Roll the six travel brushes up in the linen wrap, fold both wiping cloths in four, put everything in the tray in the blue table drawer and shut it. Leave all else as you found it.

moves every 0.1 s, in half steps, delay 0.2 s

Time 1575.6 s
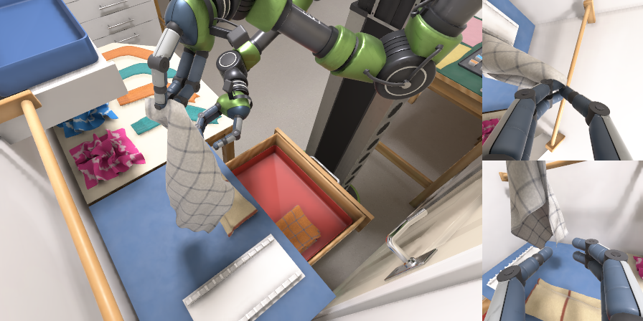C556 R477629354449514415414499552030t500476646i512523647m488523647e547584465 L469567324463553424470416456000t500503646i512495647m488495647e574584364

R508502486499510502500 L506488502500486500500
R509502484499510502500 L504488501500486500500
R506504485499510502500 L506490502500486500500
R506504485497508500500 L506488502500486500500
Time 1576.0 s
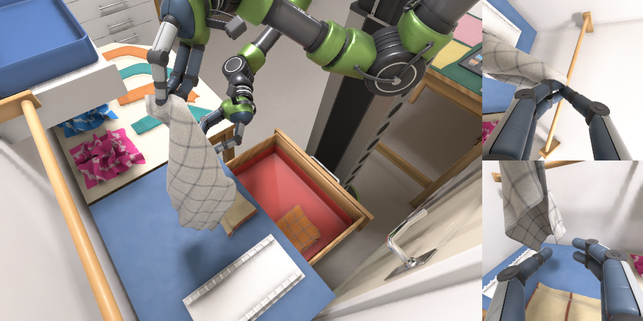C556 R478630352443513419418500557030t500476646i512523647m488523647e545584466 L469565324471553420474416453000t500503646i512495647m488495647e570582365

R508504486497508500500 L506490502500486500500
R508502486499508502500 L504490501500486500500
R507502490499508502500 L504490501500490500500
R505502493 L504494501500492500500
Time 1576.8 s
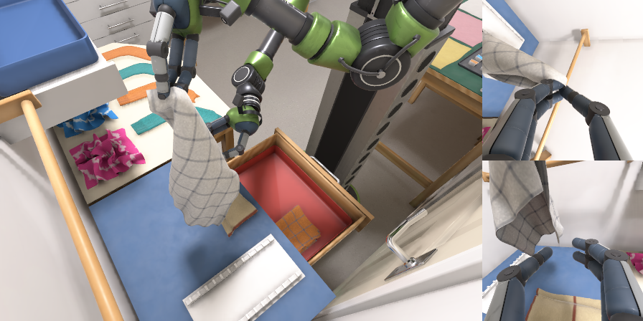C556 R479631348436511424424500565030t500476646i512523647m488523647e542585466 L470562324482553417481416450000t500503646i512495647m488495647e563580367

hold
R503498500
hold
R504498498
hold
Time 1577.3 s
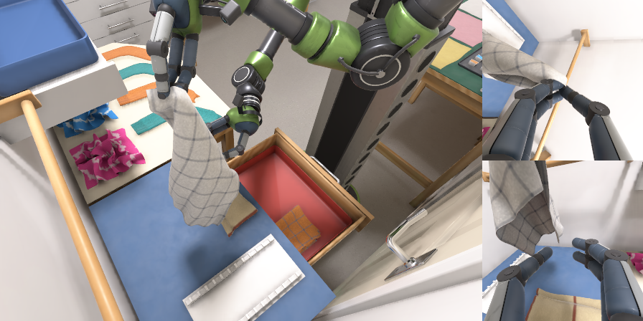C556 R479631347436511424424500565030t500476646i512523647m488523647e542585466 L470562324483553417481416450000t500503646i512495647m488495647e563580367

hold
hold
hold
hold
hold
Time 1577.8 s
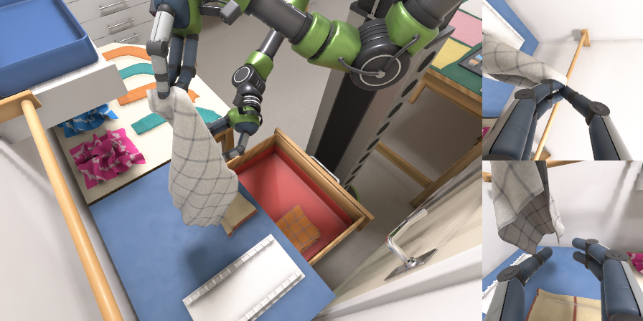C556 R479631347436511424424500565030t500476646i512523647m488523647e542585466 L470562324483553417481416450000t500503646i512495647m488495647e563580367

hold
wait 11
R500498497
R497498493500502500500
R493498485
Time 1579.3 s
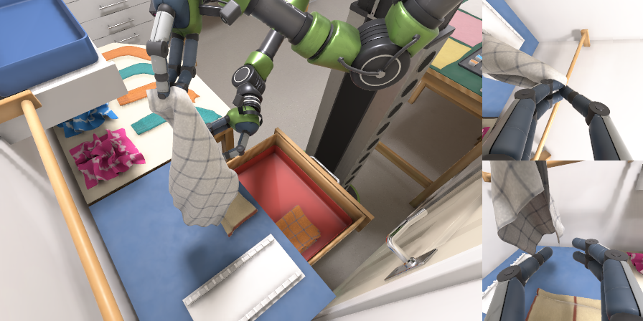C556 R479631347436511424424500565030t500476646i512523647m488523647e542585466 L470562324483553417481416450000t500503646i512495647m488495647e563580367

R491496481
R489496477500502500500
R487496474
R487496474500502500500
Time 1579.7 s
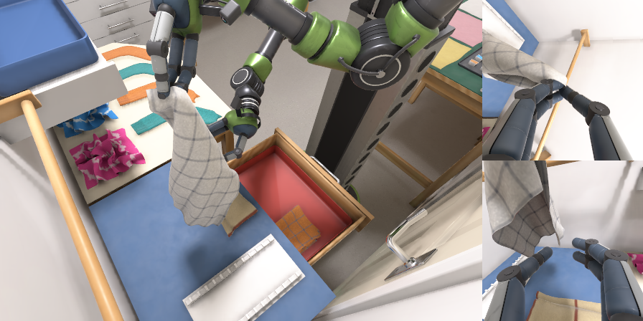C556 R477631345435511425424500565030t500476646i512523647m488523647e541585464 L470562324483553417481416450000t500503646i512495647m488495647e563580367

R487496474500502500500
R487494474
R486496475500502500500
R486498475
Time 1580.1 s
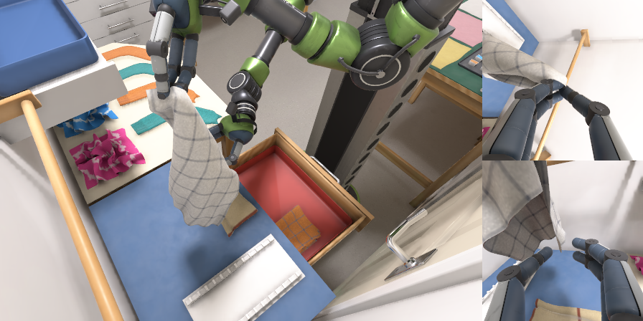C556 R475630340434511426425500566030t500476646i512523647m488523647e538586460 L470562324483553417481416450000t500503646i512495647m488495647e563580367

R485498477500502500500
R483498476
R483500476
R482502477
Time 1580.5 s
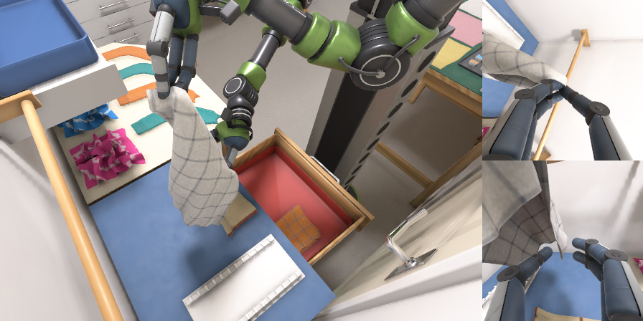C556 R472630335433511426426500567030t500476646i512523647m488523647e535586456 L470562324482553417481416450000t500503646i512495647m488495647e563580367

R482502477
R482502480
R484500481
R489500485
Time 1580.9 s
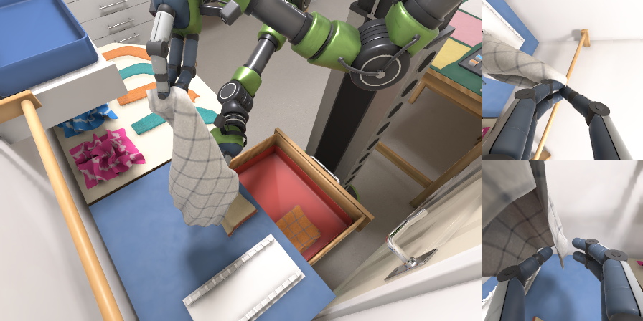C556 R467630330433511426426500567030t500476646i512523647m488523647e532587450 L470562324483553417481416450000t500503646i512495647m488495647e563580367

R494500488
R497500493
hold
hold
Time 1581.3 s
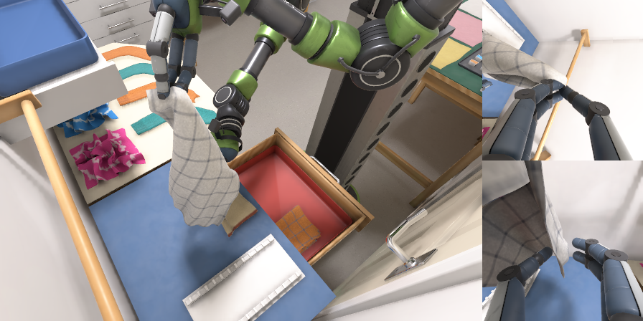C556 R465631328433511426426500567030t500476646i512523647m488523647e530586447 L470562324483553417481416450000t500503646i512495647m488495647e563580367

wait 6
Rt500506500i500495500m500495500
R503500502
Rt500506500i500495500m500495500
Rt500506500i500495500m500495500
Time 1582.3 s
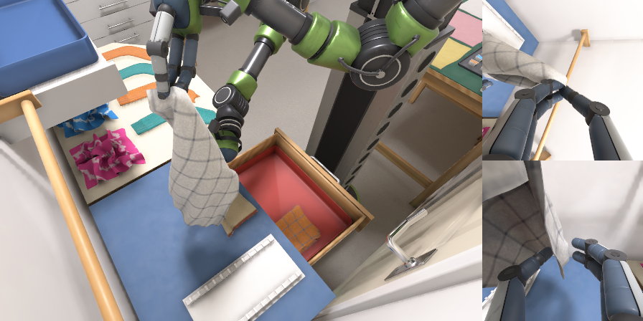C556 R465631328433511426426500567026t500478646i512521647m488521647e530586447 L471562324483553417481416450000t500503646i512495647m488495647e563580367

Rt500506500i500495500m500495500
Rt500506500i500495500m500495500
Rt500506500i500495500m500495500
Rt500506500i500495500m500495500
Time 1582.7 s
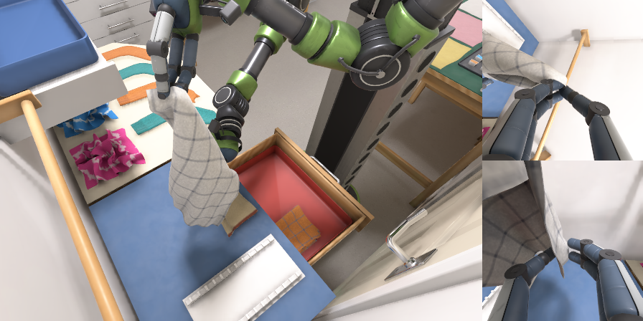C556 R465631328433511426426500567012t500486646i512515647m488515647e530586447 L471562324483553417481416450000t500503646i512495647m488495647e563580367

Rt500506500i500495500m500495500
Rt500506500i500495500m500495500
Rt500506500i500495500m500495500
Rt500505500i500494500m500495500
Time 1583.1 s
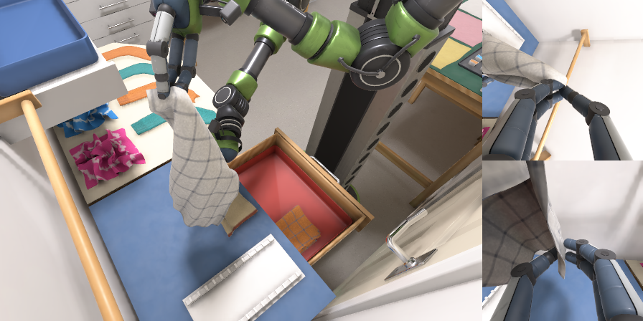C556 R465631328433511426426500567000t500494646i512509647m488509647e530586447 L471562324483553417481416450000t500503646i512495647m488495647e563580367

Ri500494499m500494499
Ri500492499m500493499
Rt500507497i500495498m500496498
Rt500512494i500491496m500492496
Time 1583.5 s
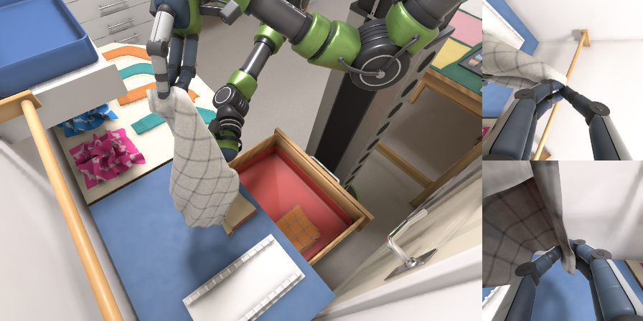C556 R465631328433511426426500567000t500494648i512507648m488506648e530586447 L471562324483553417481416450000t500503646i512495647m488495647e563580367

Rt500517491i500487493m500488494
Rt500517491i500486493m500487494
hold
R503500502i500487494
